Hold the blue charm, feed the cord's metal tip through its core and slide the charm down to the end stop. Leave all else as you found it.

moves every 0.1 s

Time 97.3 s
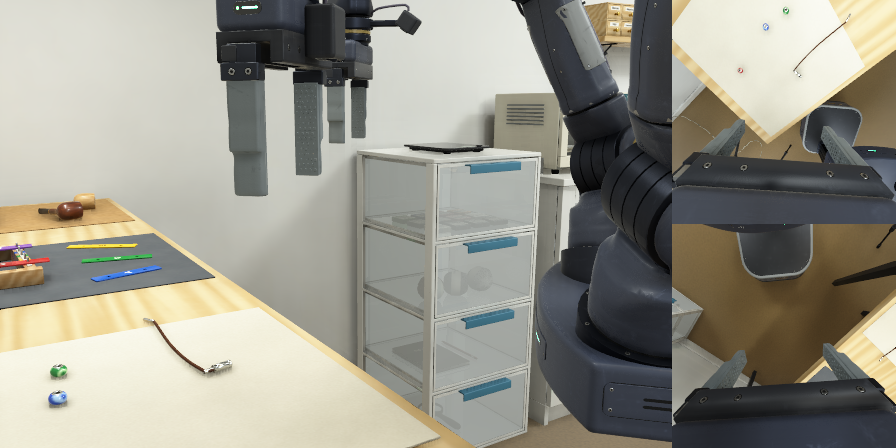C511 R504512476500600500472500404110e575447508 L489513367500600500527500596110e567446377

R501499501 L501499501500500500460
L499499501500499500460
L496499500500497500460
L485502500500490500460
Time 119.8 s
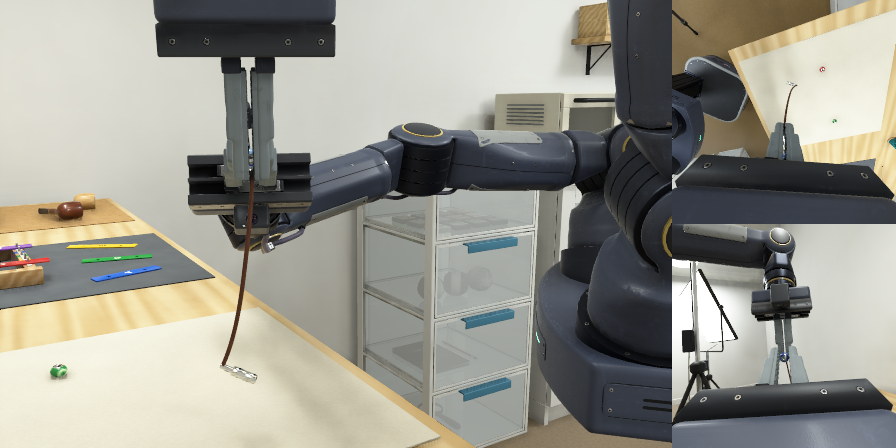C511 R483507373513463408401500486013e530519482 L484511362497598517401500486002e559447380

hold
hold
hold
hold
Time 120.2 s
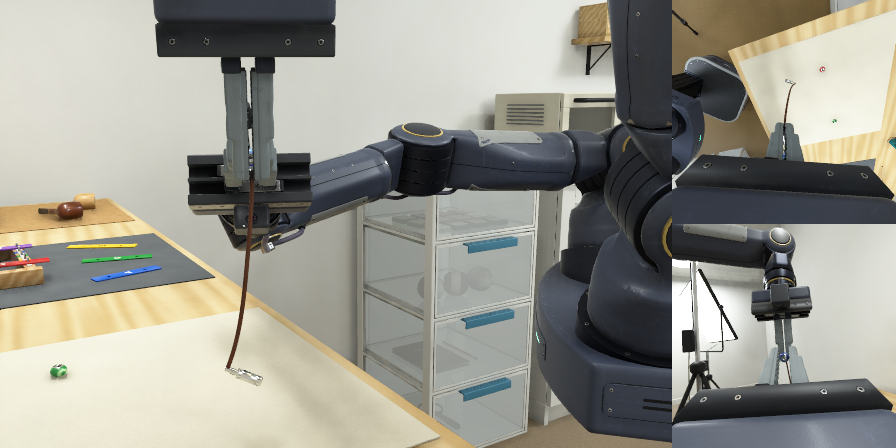C511 R483507373513463408401500486013e530519482 L484511362497598517401500486002e559447380

hold
hold
hold
hold
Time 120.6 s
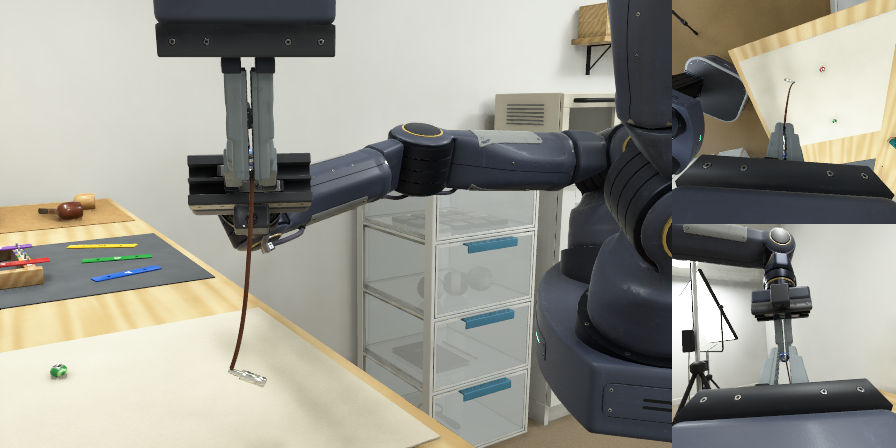C511 R483507373513463408401500486013e530519482 L484511362497598517401500486002e559447380

hold
hold
hold
hold
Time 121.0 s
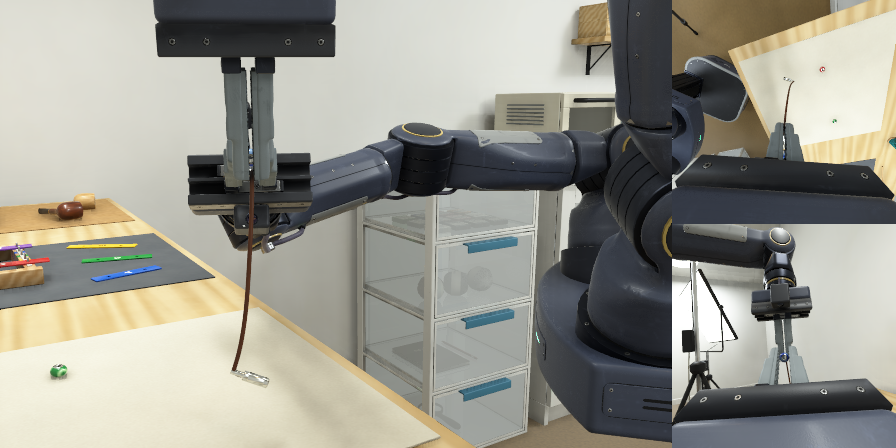C511 R483507373513463408401500486013e530519482 L484511362497598517401500486002e559447380

hold
hold
hold
R501497500
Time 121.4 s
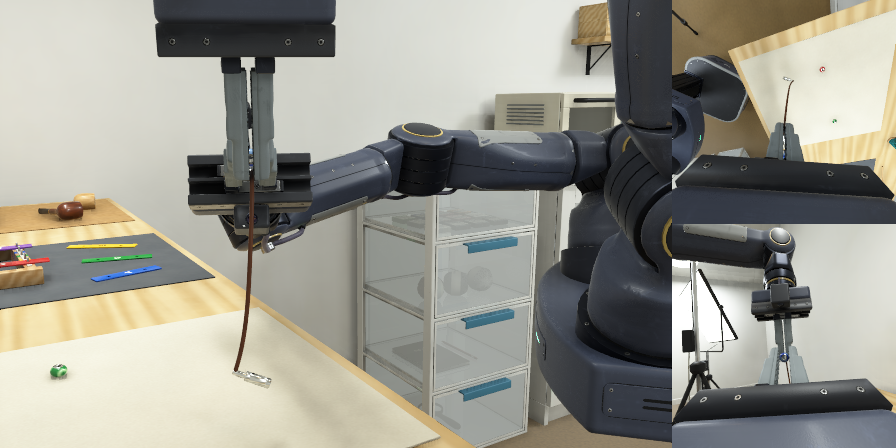C511 R483507373513463408401500486013e530519482 L484511362497598517401500486002e559447380

R500494500
R500493500
R500494500
R501496500
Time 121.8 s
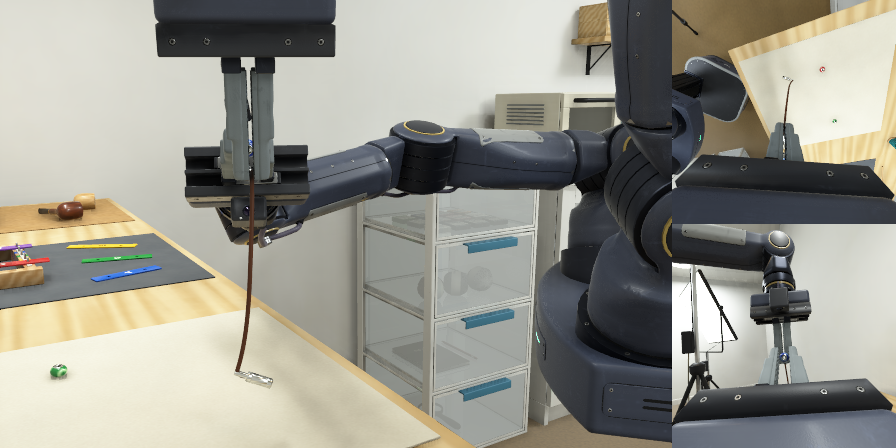C511 R482505372513463408401500486013e530518481 L484511362497598517401500486002e559447380

hold
hold
hold
hold
R501500501 L501499501500501501500
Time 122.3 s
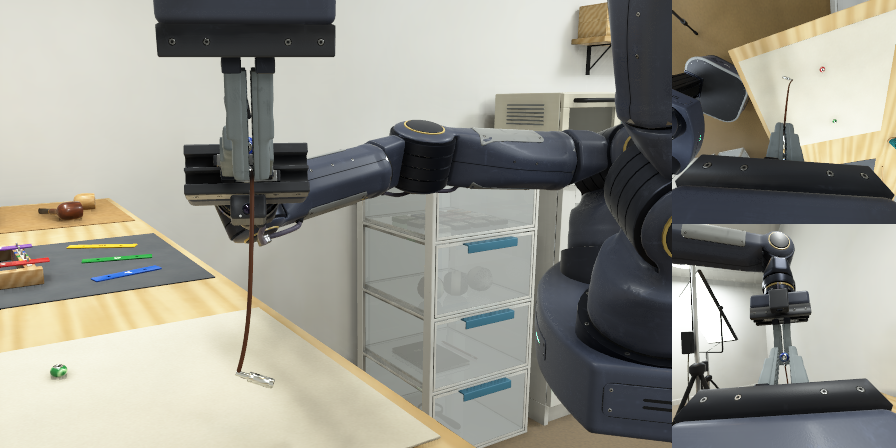C511 R482504372513463408401500486013e530518481 L484511362497598517401500486002e559447380

R501501501 L500499501502503501500
R502503501 L500499500503505501500
R502504501 L499500500504507502500
R502504501 L500500501504507502500
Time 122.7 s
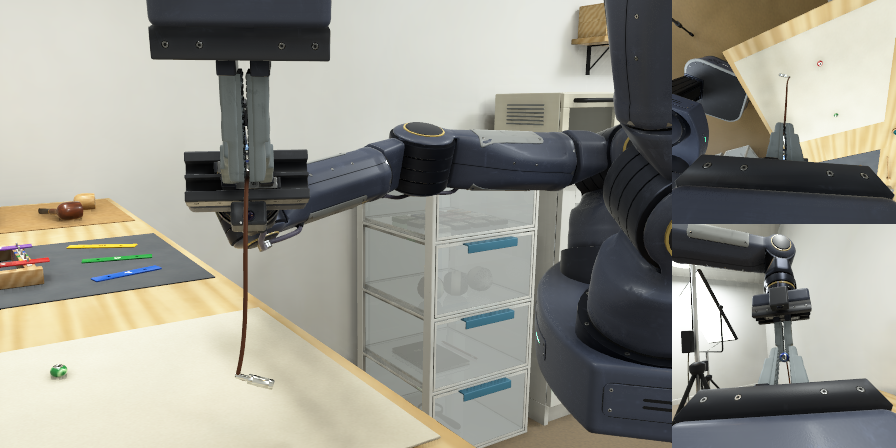C511 R482506372513463408401500486013e530519481 L484511362497597522400498494002e558447379

R502504499 L500500501503506502500
R502503497 L500500501503505502500
R502502496
R502501496
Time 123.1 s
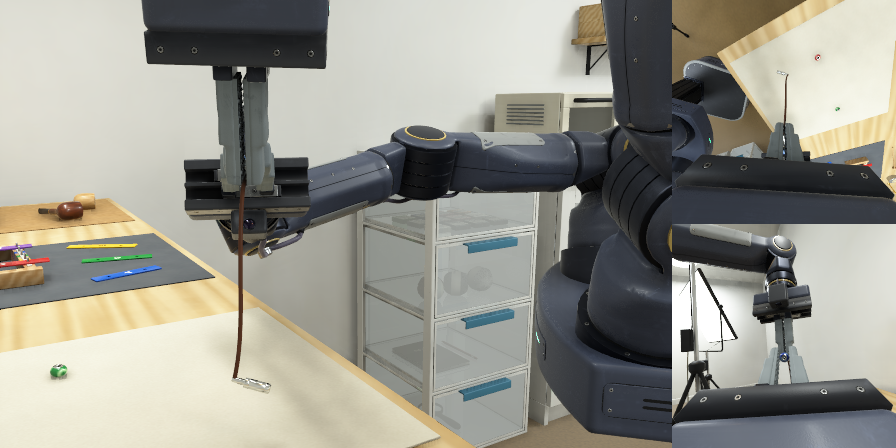C511 R482508371513463408401500486013e530520480 L483512362496597526400496500002e557448379

R502500496
R502499497
R502499498
R502499499
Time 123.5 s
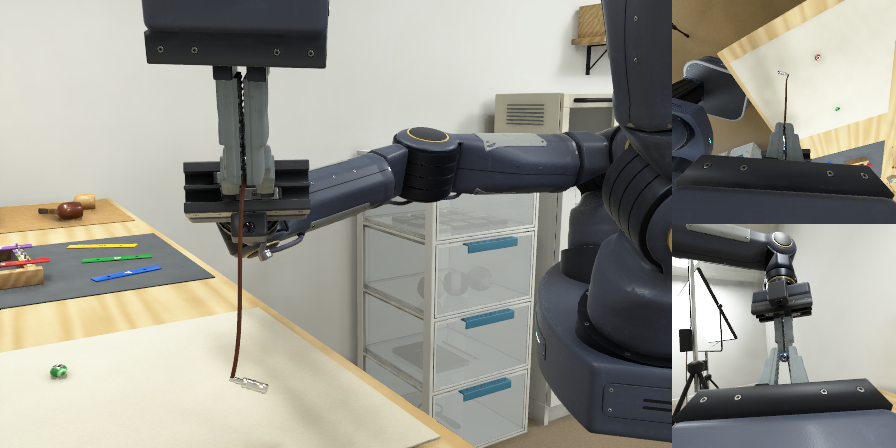C511 R483508369513463408401500486013e531521478 L483512362496597526400496500002e557448379

R502499498
R502499498
R502500497
R502500497
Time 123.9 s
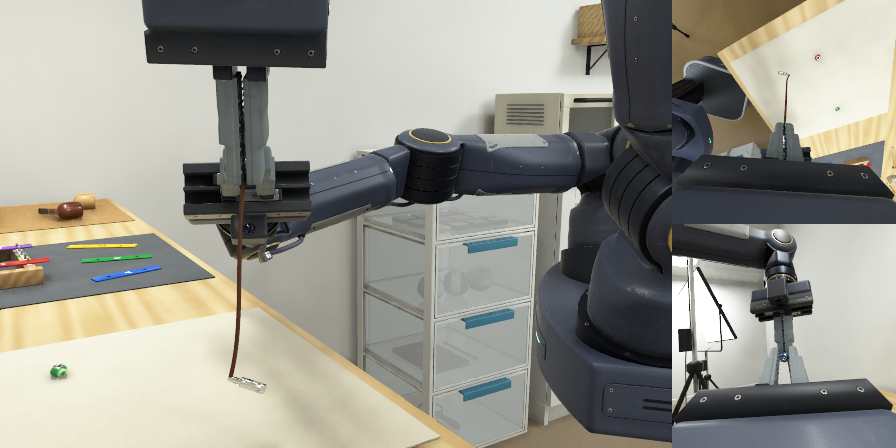C511 R483508368513463408401500486013e532521476 L483512362496597526400496500002e557448379

R502500496
R502499496
R502499497
R502499499
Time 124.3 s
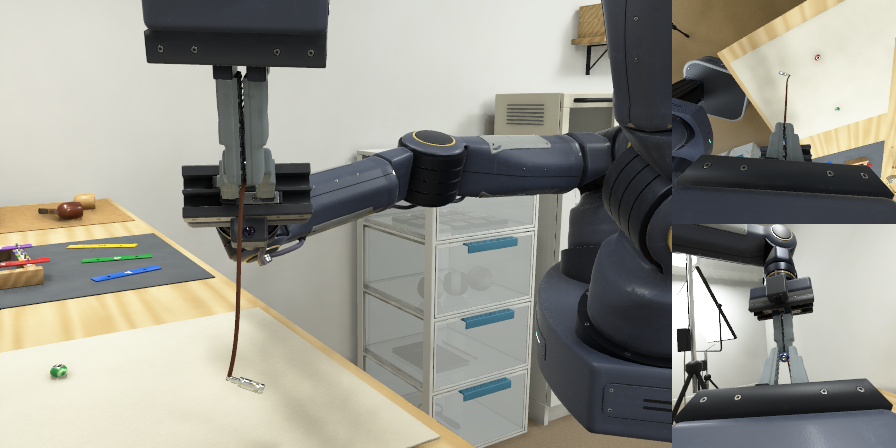C511 R483509366513463408401500486013e532522474 L483511362496597526400496500002e557448379

hold
hold
hold
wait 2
R502499501500500500510
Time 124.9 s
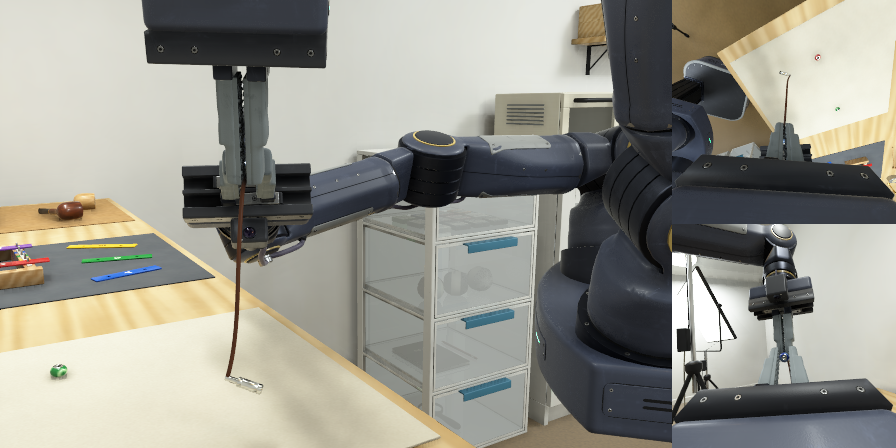C511 R483509366513463408401500486013e532522473 L483512362496597526400496500002e557448379

R502499501500500500506
hold
hold
hold
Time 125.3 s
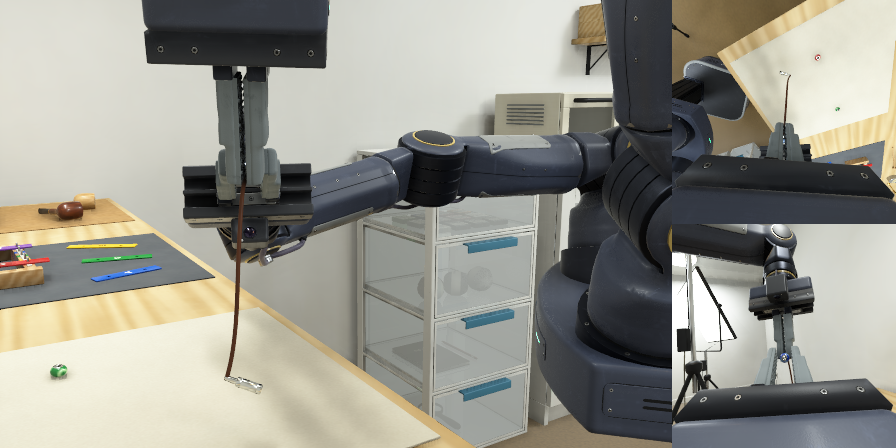C511 R483509366513463408401500486019e532521474 L483512362496597526400496500002e557448379

hold
R501499501501500500500
R501499501504500501500
R502499501510500502500
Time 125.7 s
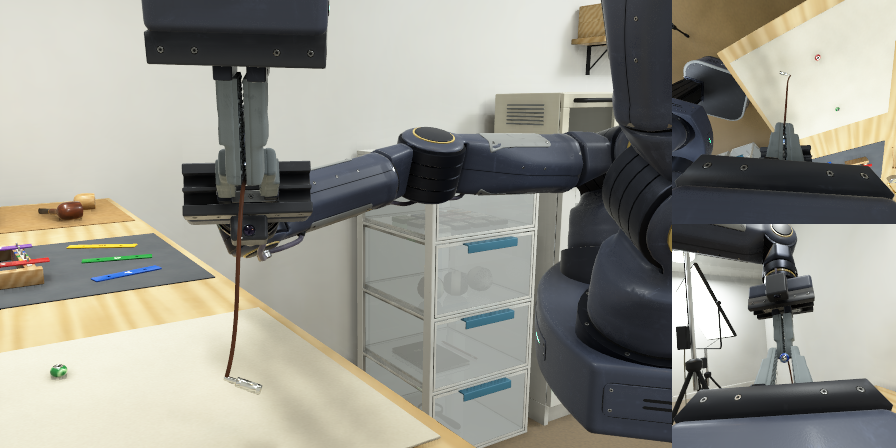C511 R483509366513467407401500486019e532520474 L483512362496597526400496500002e557448379

R502499502517500503500
R502499503523500503500
R501500503526500503500
R501500502525500504500
